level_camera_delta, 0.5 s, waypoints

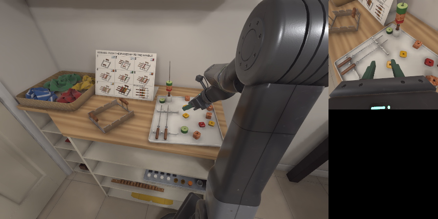R 122 444 576, -51 74 45, 66 0 75, 44. Base. Head 40 39. Camera 673, 0 63 78, 100 0 0

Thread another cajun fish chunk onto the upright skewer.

R542537372499516500500 B500500500 E500500
